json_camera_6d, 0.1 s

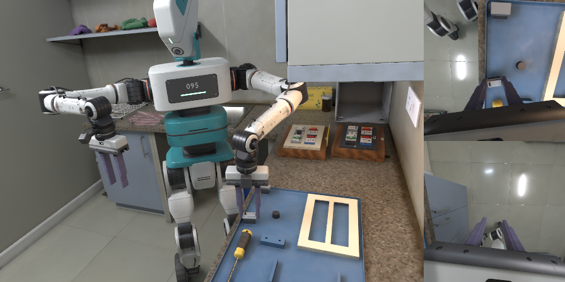R -313 136 1015, 11 91 40, -87 -11 49, 46. L 124 237 1004, 10 91 39, 98 -1 -22, 44. Base. Camera 666, -11 -91 -39
{"right": {"position": [-0.313, 0.136, 1.015], "rotation": [-0.489, 0.395, -0.778, -0.865, -0.109, 0.489], "gripper": 0.046}, "left": {"position": [0.124, 0.237, 1.004], "rotation": [0.196, -0.406, 0.893, 0.975, -0.013, -0.220], "gripper": 0.044}, "base": [0.000, 0.000, 0.000]}

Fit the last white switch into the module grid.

{"right": {"position": [-0.313, 0.136, 1.015], "rotation": [-0.489, 0.395, -0.778, -0.865, -0.109, 0.489], "gripper": 0.046}, "left": {"position": [0.124, 0.232, 1.002], "rotation": [0.195, -0.406, 0.893, 0.976, -0.013, -0.219], "gripper": 0.034}, "base": [0.000, 0.000, 0.000]}
